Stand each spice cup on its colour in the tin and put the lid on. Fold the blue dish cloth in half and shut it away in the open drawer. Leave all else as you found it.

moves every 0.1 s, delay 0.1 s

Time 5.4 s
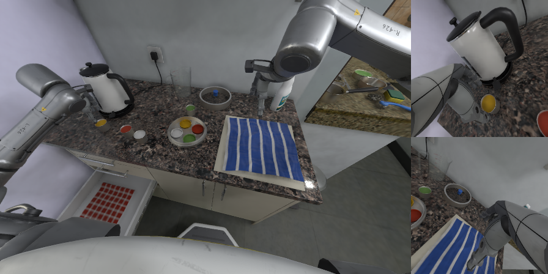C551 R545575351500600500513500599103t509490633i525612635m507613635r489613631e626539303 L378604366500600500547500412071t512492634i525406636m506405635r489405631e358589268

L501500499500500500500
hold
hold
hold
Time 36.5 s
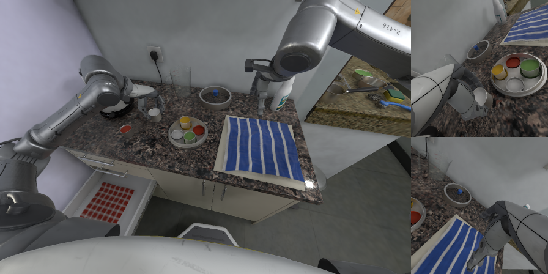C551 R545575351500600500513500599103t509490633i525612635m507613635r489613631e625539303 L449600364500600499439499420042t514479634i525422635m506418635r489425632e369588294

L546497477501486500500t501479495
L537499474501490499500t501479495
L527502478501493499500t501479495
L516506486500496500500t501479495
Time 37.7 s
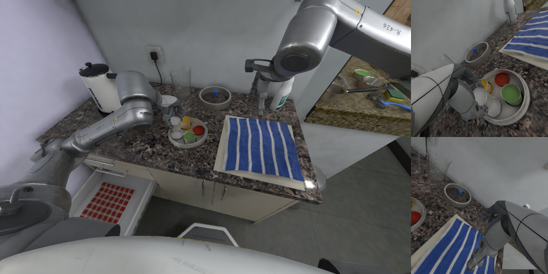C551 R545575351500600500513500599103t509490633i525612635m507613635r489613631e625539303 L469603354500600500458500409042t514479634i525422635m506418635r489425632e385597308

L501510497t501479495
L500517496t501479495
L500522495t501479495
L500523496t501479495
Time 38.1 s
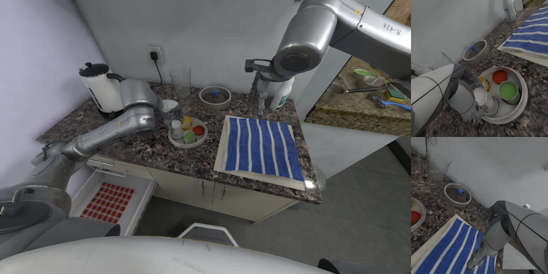C551 R545575351500600500513500599103t509490633i525612635m507613635r489613631e625539303 L470609353500600500458500409042t514479634i525422635m506418635r489425632e385600305

L500518498t501479495
L500511499t500489498i499506499m500504499
Lt500501500i500501500m500501500
Li500499500m500499500r500499500
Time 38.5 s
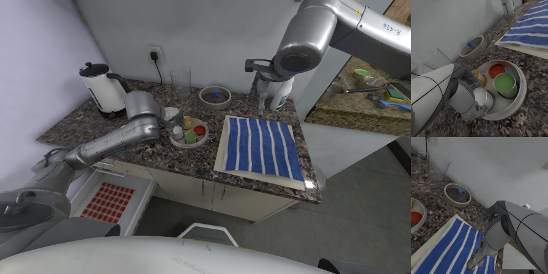C551 R545575351500600500513500599103t509490633i525612635m507613635r489613631e625539304 L470616353500600500458501409043t514479634i525421635m506418635r489425632e384604301

Lm500499500
Lt500499500i500499500m500498500r500498500
Lt500501500i500499500r500498500
Lt499504500i500496500m500495500r500495500
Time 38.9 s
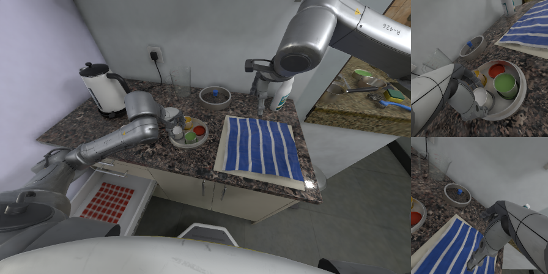C551 R545575351500600500513500599103t509490633i525612635m507613635r489613631e625539304 L470616353500600500458501409046t513481634i526420635m506417635r489424632e384604301

Li500495500m500495500
Li500497500m500495500
hold
Li500501500m500499500
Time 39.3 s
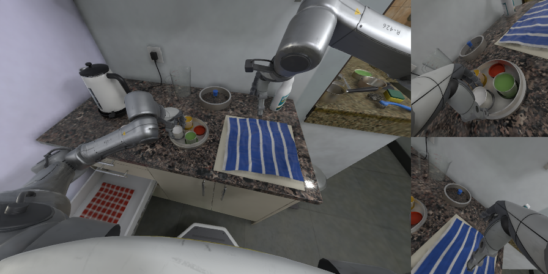C551 R545575351500600500513500599103t509490633i525612635m507613635r489613631e625539304 L470616353500600500458500409055t513484634i526415635m506411635r488419632e384604301

Lm500501500
hold
Lm500501500
hold
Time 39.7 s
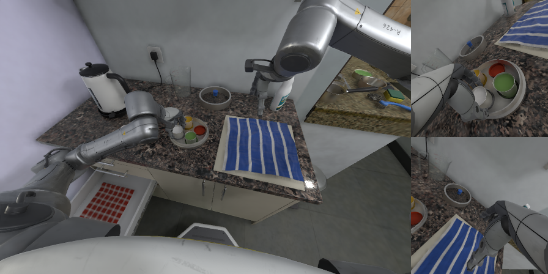C551 R545575351500600500513500599103t509490633i525612635m507613635r489613631e625539304 L470616353500600500458500409054t513485634i526416635m506412635r488419632e384604301

L500496499
L500489499
L498479501
L495470504m500501500
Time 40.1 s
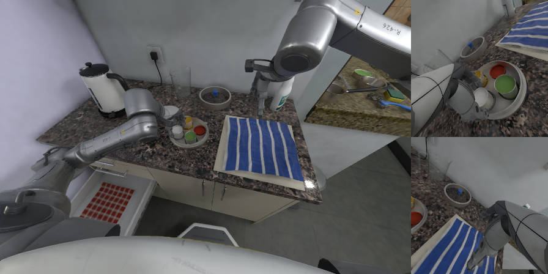C551 R545575351500600500513500599103t509490633i525612635m507613635r489613631e625539304 L470613353500600500458500409054t513485634i526416635m506412635r488419632e384603302

L488471511500498500500t499503500i500495500m500497500r500493500
L478480520500496500500t499506500i499491500m500494500r500487500
L468489526500495500500t499508500i499491500m500493500r500487500
L461495528500494500500
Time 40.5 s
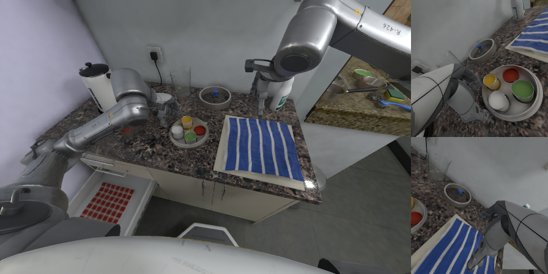C551 R545575351500600500513500599103t509490633i525612635m507613635r489613631e625539304 L462603360500600500462500408064t512489634i525409635m506408635r488409632e382596305

L455498524500493500500
L451499516501493500500i500499500
L448499506501493501500
L448498496500492501500
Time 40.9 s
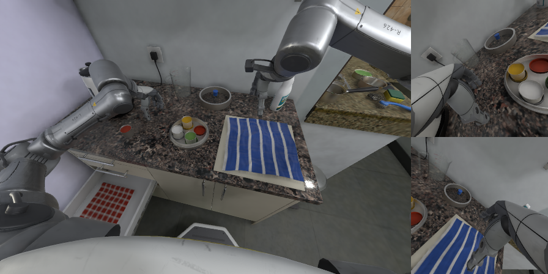C551 R545575351500600500513500599103t509490633i525612635m507613635r489613631e625539303 L442602369501600500471500404071t511493634i525406635m506405635r488405632e372591297

L450498487500492500500e476494463
L453499479500493500500
L459500475500494501500
L467500475500495501500
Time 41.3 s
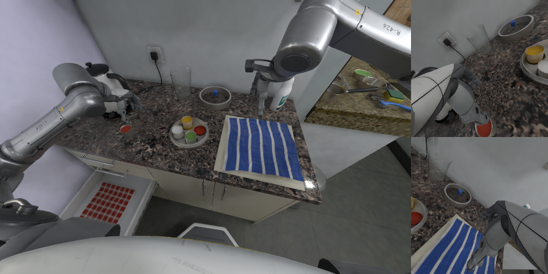C551 R545575351500600500513500599103t509490633i525612635m507613635r489613631e625539304 L420602363501600500482500402072t511493634i525406635m506405635r488405632e361587280

L477503481500497501500
L488508490500498501500
L496508496
hold
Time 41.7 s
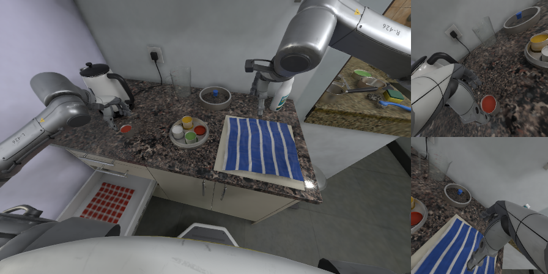C551 R545575351500600500513500599103t509490633i525612635m507613635r489613631e626539304 L411604357500600501487501401072t511493634i525406635m506405635r488405632e356587267

hold
hold
L501504498t500498500i500502500m500502500r500501500
L501510499t501495500i500505500m500505500r500504500
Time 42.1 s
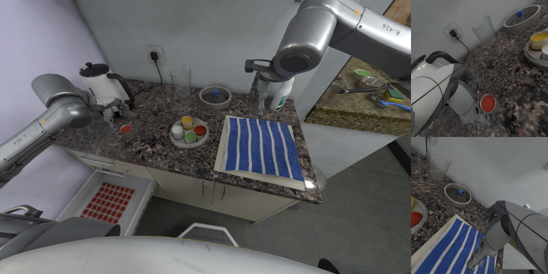C551 R545575351500600500513500599103t509490633i525612635m507613635r489613631e625539304 L411605356500600500487500401071t511493634i525406635m506405635r488405632e356587266

L501518499t501495500
L501524499t501495500i500505500m500505500r500504500
L501521499t500499500i500501500m501500500r500505500
L501513499t500494500i500503500m500502500
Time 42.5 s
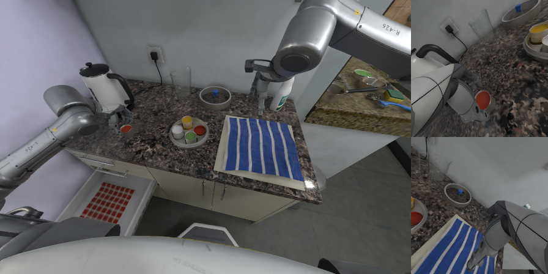C551 R545575351500600500513500599103t509490633i525612635m507613635r489613631e625539304 L411614356500600500487500401060t512488634i525412635m506411635r488409632e358592264

L501505498t500499500i500501500r500501500
Lt500498500i500502500r500501500
L501499499m500501500
hold
L501499499t500499500i500502500m500502500r500502500
Lt501496500i500505500m500505500r500505500
